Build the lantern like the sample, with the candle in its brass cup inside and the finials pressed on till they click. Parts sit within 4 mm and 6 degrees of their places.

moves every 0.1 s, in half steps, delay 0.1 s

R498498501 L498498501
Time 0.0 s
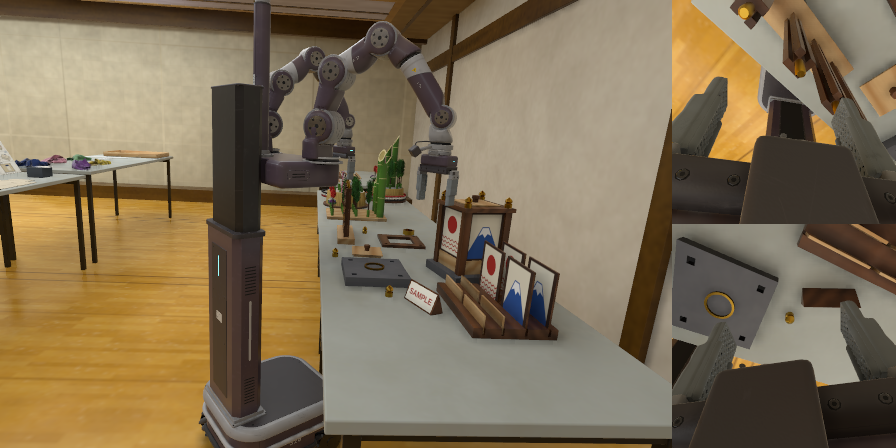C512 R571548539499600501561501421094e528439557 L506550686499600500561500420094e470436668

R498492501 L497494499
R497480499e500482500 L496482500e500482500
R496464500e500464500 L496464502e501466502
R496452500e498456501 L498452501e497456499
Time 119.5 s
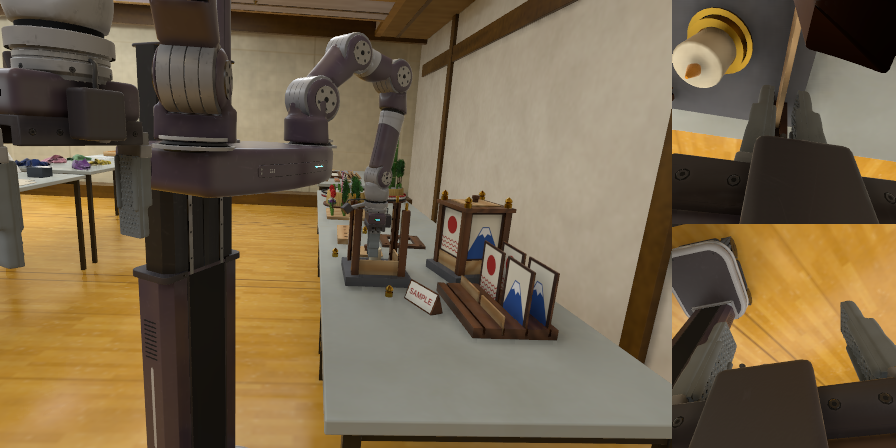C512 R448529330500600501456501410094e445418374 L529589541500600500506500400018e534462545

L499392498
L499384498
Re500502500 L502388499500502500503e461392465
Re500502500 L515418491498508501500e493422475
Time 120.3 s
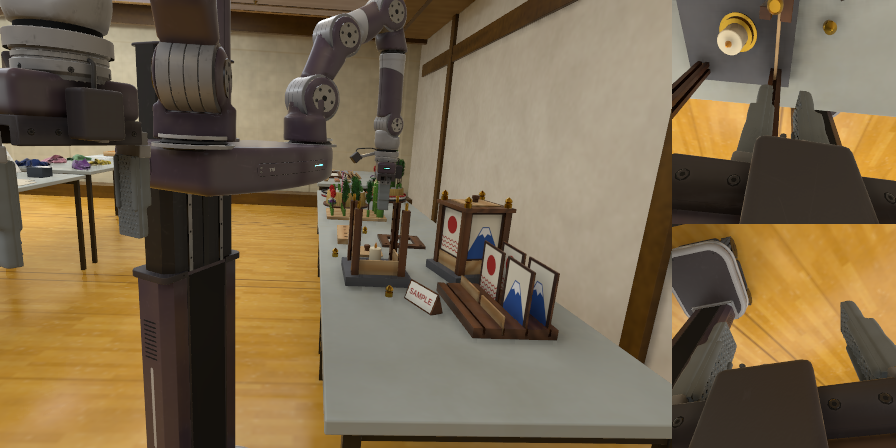C512 R448529330500600501456501410094e445419374 L535554538500600500495500400021e526427531

L585494447500550500504
L600506440500556500500
L606514439498556501500
L604520440497556499500
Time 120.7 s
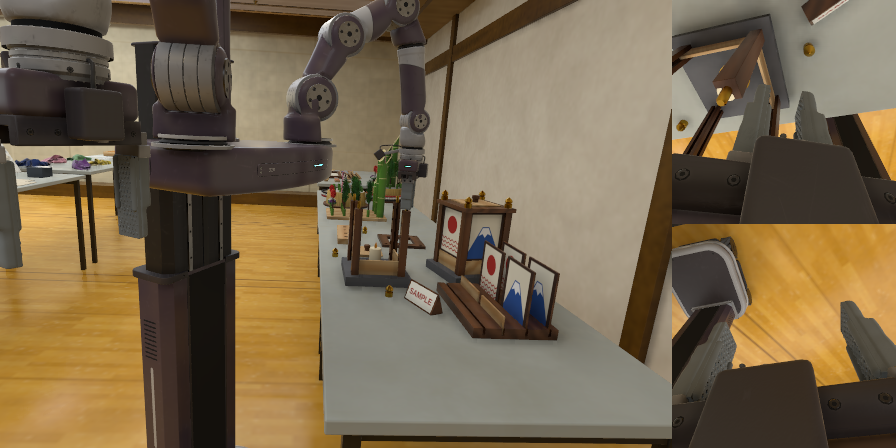C512 R447529329500600501456501410094e445419374 L552552527499600501462501407025e533428520

L602526439497558499503
L602526439499558498500
L602526439499556498500
L603528441497556499500
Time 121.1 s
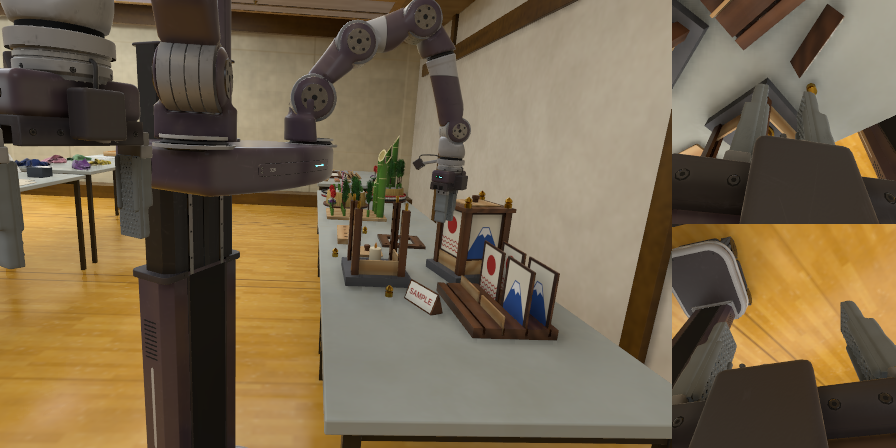C512 R448529330500600501456501410094e445419374 L575557514499600501427500432028e545437510

L601528442496556497500
L599526442498556496500
L595526444499554498500
L580522454499544498500
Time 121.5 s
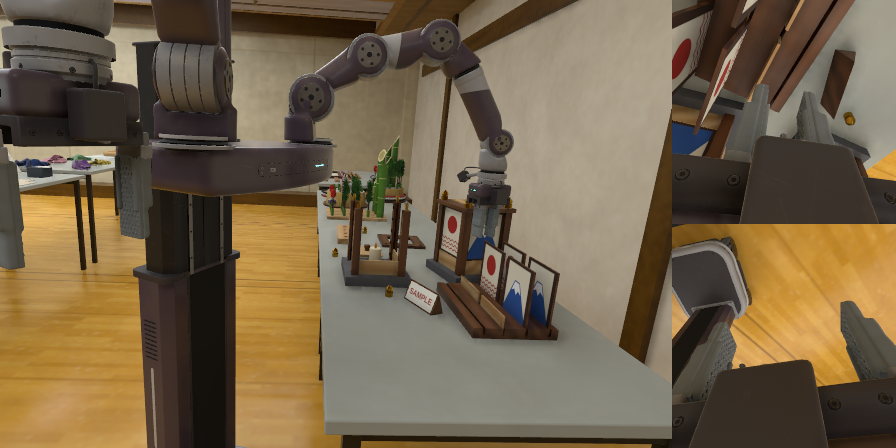C512 R448529329500600501456501410094e445419374 L598563501499600501405499468028e555451501

L559516466498534496500
L534508482498520496500
hold
hold
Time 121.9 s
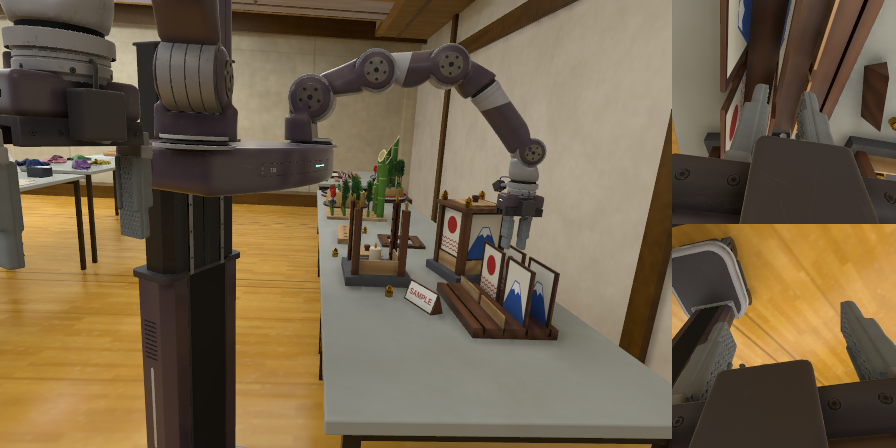C512 R448529329500600501456501410094e444418374 L611567493499600501400499494028e560463497

hold
hold
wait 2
L499500503
hold
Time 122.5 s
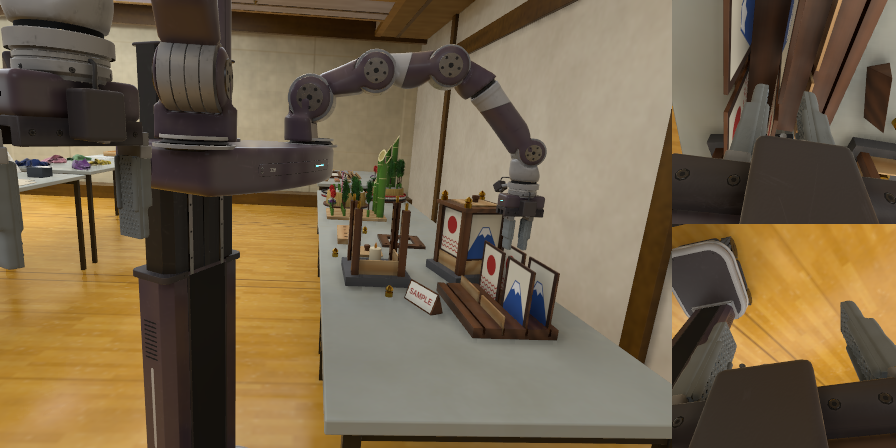C512 R448529329500600501456501410094e445418374 L611567493500600500400500494028e560463497

hold
hold
L500518491500502500500
L501540484
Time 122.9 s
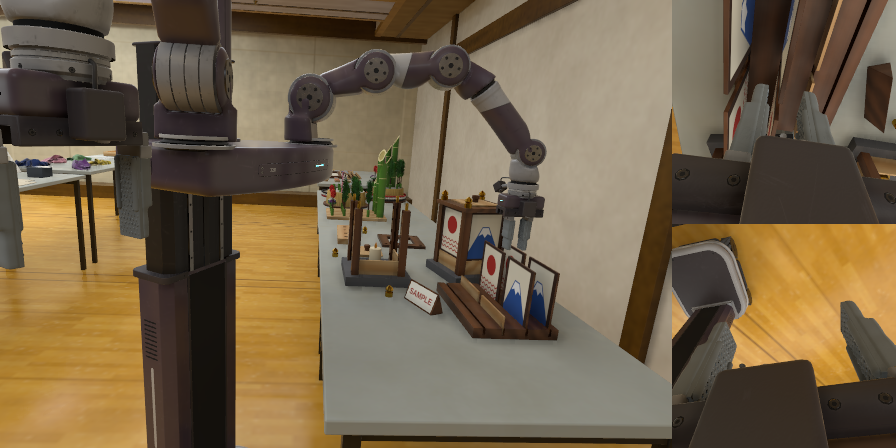C512 R448529329500600501456501410094e444418374 L612568493500600500400500494028e560463497

L501546488
L500540496
L498524501
hold
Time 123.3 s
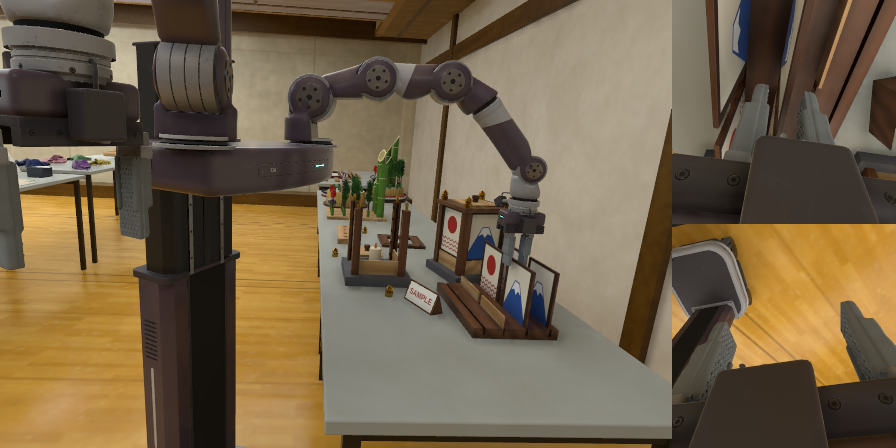C512 R448529329500600501456501410094e445418374 L612577491499600501400499495028e561472495

hold
hold
L498498501500500500472
hold
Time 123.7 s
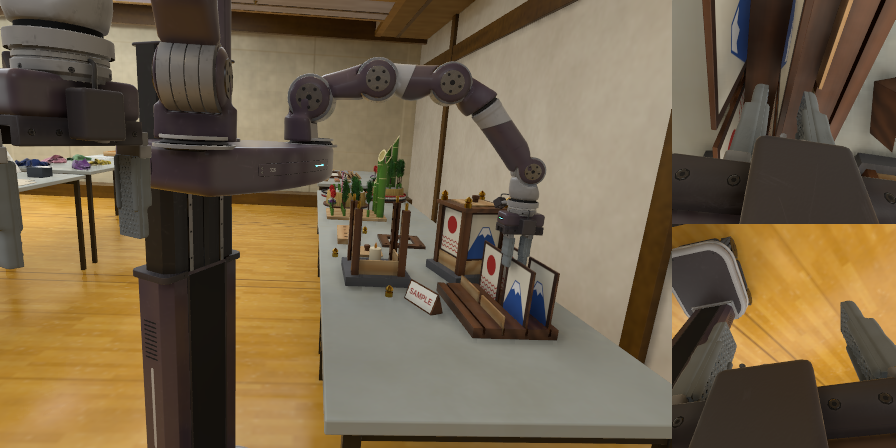C512 R448529329500600501456501410094e444418374 L612578491500600500400500495028e561472495

hold
hold
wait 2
L498476501
L496452502
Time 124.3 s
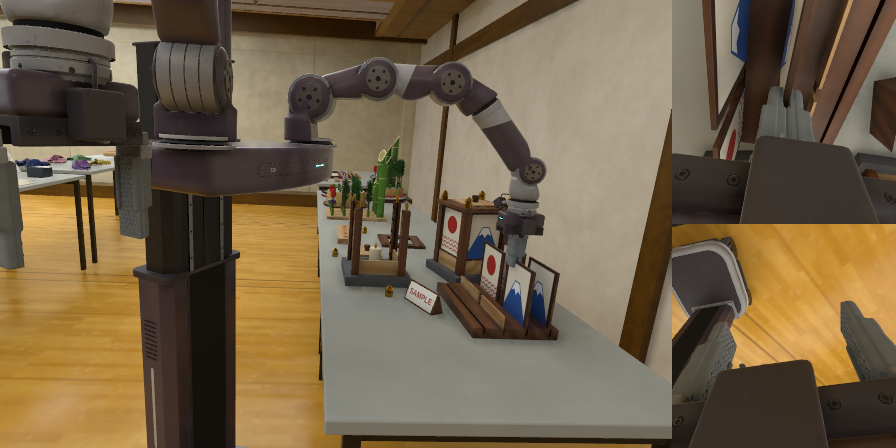C512 R448529329500600501456501410094e444418374 L612577491500600501400500495004e561472495

L492426506500496500500
L479410512500490500500
L451412527498476501500
L423424543499464503500
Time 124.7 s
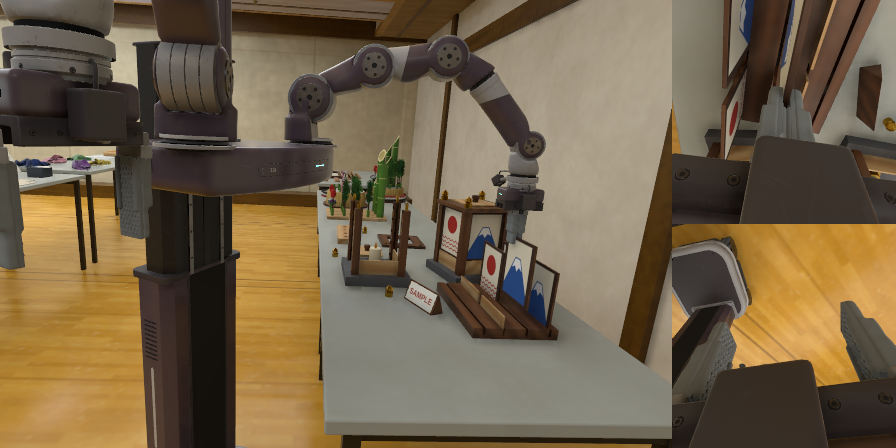C512 R448529329500600501456501410094e444418374 L609561492501600500401501489004e558459496

L408436550499456503500
L404444554501454502500
L402444555501452502500
L401444553499452503500
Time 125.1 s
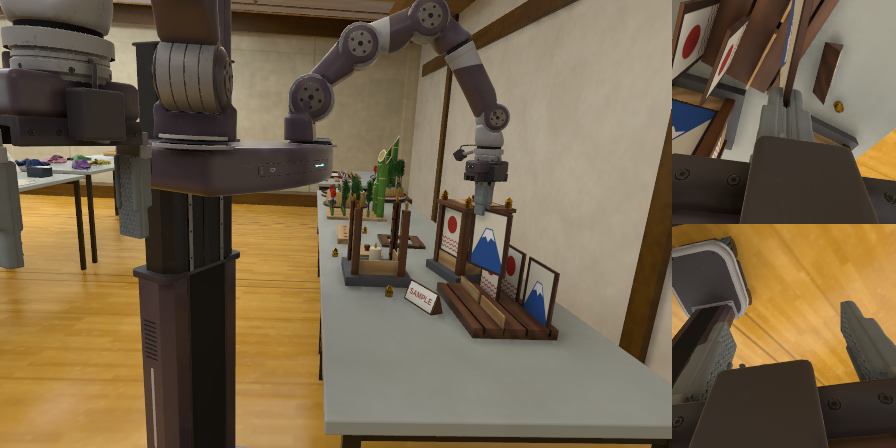C512 R448529330500600501456501410094e445418374 L589547503501600500410501457004e546437502

L401446553499452503500
L402446555500452504500
L402446555500452504500
L400446556501452502500
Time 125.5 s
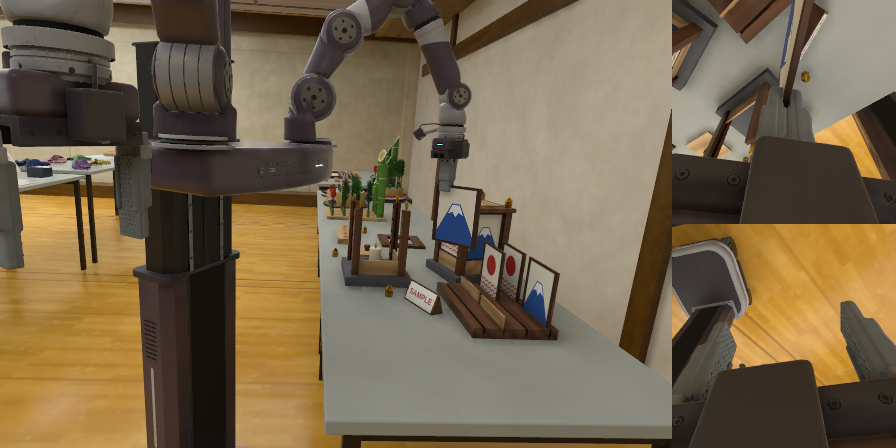C512 R448529329500600501456501410094e445419374 L568535515501600500431500428004e530422508

L401446553501452502500
L401444553501452502500
L402444555499452503500
L402448555500452504500
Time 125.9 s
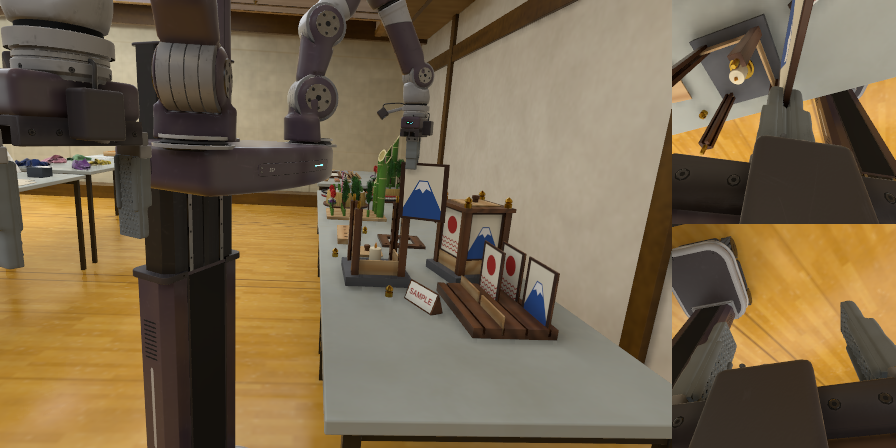C512 R448529330500600501456501410094e445419374 L547523526502600500461500408004e509411511

L402452555502452504500
L406460553502454504500
L419476545502460504500
L442490532502470504500
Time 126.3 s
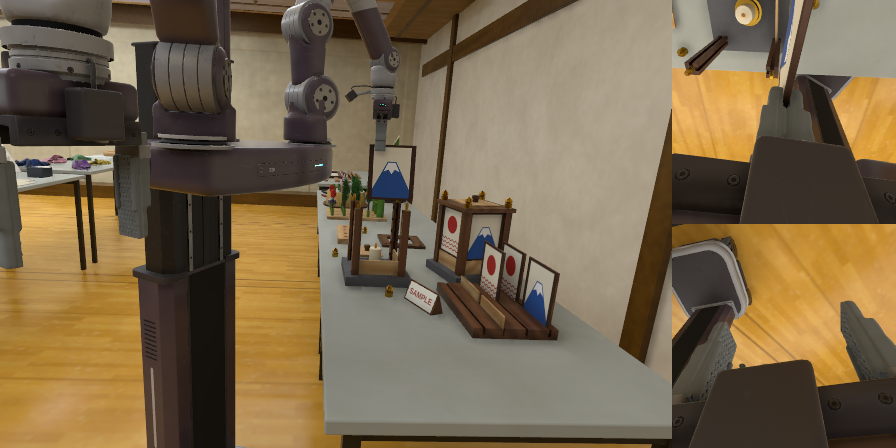C512 R447529330500600501456501410094e445419374 L527513537501600500495500400004e490406508

L471498518501484502500
L491500509
hold
hold
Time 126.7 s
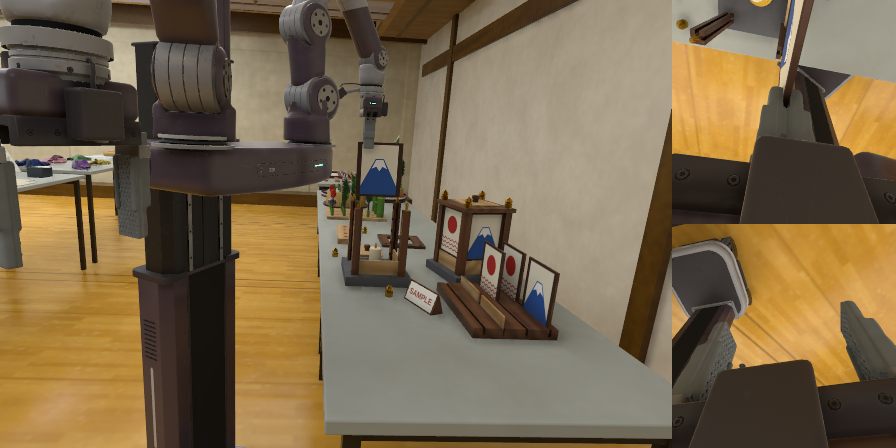C512 R447529329500600501456501410094e445419374 L521513540500600501505500400004e486406506

L516502501
L528506502
L523512502
L514516502
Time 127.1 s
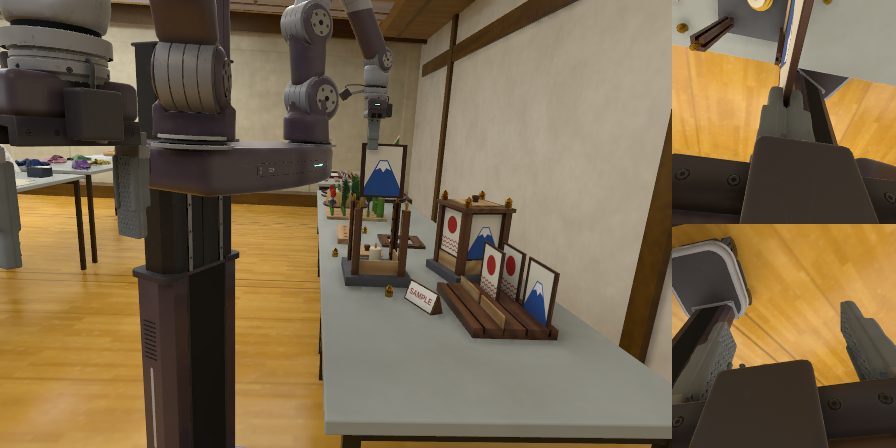C512 R447529329500600501456501410094e445419374 L524514540500600501505501400004e489406508

L505510502500498500500
L501502502
hold
hold
